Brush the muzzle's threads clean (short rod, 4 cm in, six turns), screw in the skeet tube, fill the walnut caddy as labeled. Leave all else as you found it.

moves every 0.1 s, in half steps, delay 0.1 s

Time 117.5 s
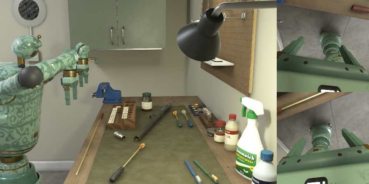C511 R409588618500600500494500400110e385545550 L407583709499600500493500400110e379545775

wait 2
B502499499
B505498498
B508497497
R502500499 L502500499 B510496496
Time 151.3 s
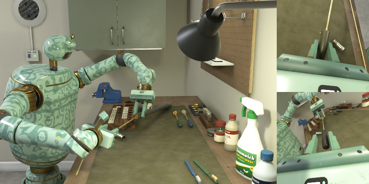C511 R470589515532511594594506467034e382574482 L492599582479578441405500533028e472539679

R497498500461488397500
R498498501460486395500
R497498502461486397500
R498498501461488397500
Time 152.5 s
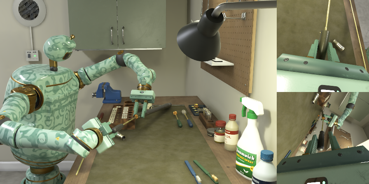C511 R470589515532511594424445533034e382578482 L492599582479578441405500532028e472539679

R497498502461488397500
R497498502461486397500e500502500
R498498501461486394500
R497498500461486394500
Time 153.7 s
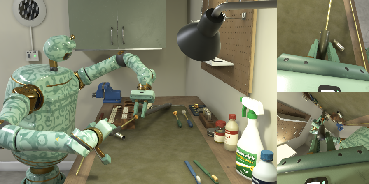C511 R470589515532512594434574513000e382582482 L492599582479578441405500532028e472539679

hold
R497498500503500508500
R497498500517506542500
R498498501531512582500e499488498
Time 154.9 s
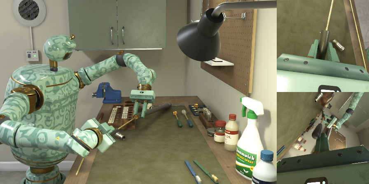C511 R470589515532512594456414526000e382577482 L492599582479578441405500533028e472539679

R498498501539514603500
R498498501539512603500
R497498500539512603500
R497498500540514605500
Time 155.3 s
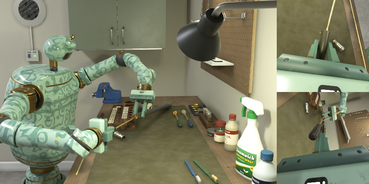C511 R470589515532511594524403504000e382576482 L492599582479578441405500533028e472539679

R498498501537514604500
R497498502538512601500e500486500
R497498502538512601500
R497498500538512601500
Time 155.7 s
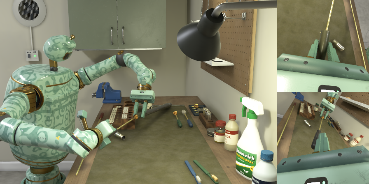C511 R470589515532512594584450477000e382574482 L492599582479578441405500533028e472539679

R497498500540514605500
R498498501540514605500
R498498501537512604500
R498498501539512603500e503486500
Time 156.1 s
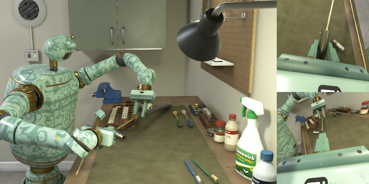C511 R470589515532512594585540466000e382573482 L492599582479578441405500533028e472539679

R497500502539512603500
R496498501539512603500
R498498501539512603500
R498498501539514603500
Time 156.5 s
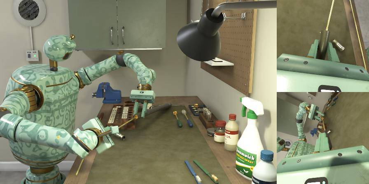C511 R470589515532511594536591477000e383571482 L492599582479578441405500533028e472539679

R498498501539512603500
R496498501537512597534
R498498501522508561500e503488500
R498498501
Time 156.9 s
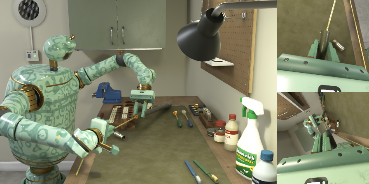C511 R470589515533512594470595499034e383569482 L492599582479578441405500533028e472539679

hold
hold
hold
R496498501483494458500
R496498501468488414500
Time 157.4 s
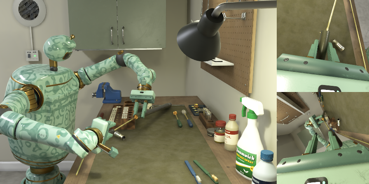C511 R470589515532512594491599491034e383569482 L492599582479578441405500533028e472539679

R498498501461486397500
R500498500461488397500
R497498500461488394500
R496498501461488394500
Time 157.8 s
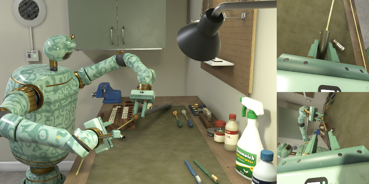C511 R470589515532511594556578471034e382572482 L492599582479578441405500533028e472539679

R497498500460488395500
R498498501461488397500e500502500
R498498501462486399500
R498498501460486395500
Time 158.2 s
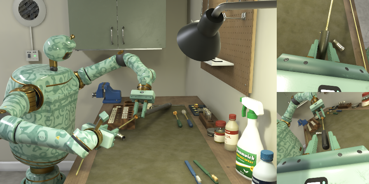C511 R470589515532511594594506467034e382573482 L492599582479578441405500533028e472539679

R497500500460488395500
R497498500461488397500
R497498500461488397500
R498498501461486397500
